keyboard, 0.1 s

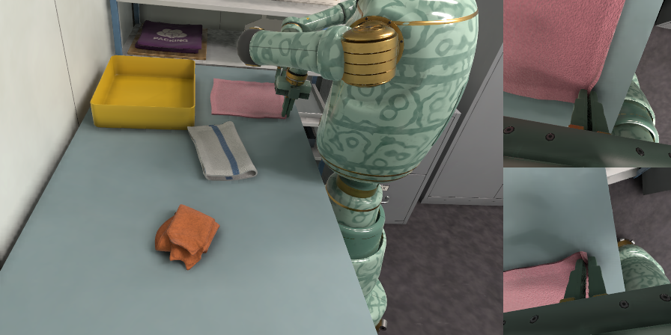R 174 616 1398, -9 100 -2, 100 9 4, 6. L 185 616 1155, -9 100 0, 99 9 5, 3. Base. Camera 1431, 6 60 80, 99 -11 0

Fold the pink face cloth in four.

R> a6 r9 L> a6 r9 s1 x3
